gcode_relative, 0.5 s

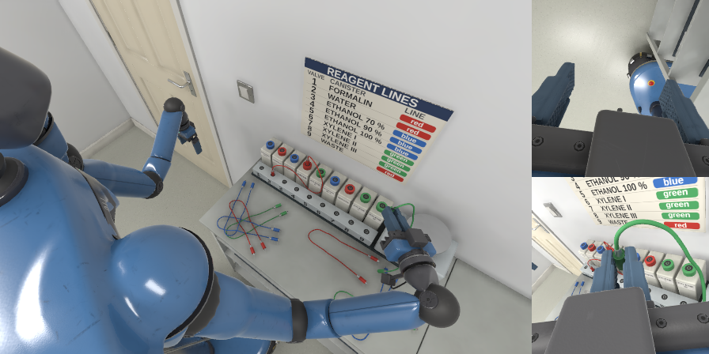R 522 -413 440, 73 65 -22, 60 -76 -25, 12. L 500 427 162, 0 0 -100, 0 -100 0, 94. Base. Camera 109 -391 1065, 41 39 -82, 62 -78 -6

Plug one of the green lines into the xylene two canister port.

T1 G91 G1 X-27.4 Y9.8 Z62.6 A-6.6 B-12.5 C1.3 S0.3
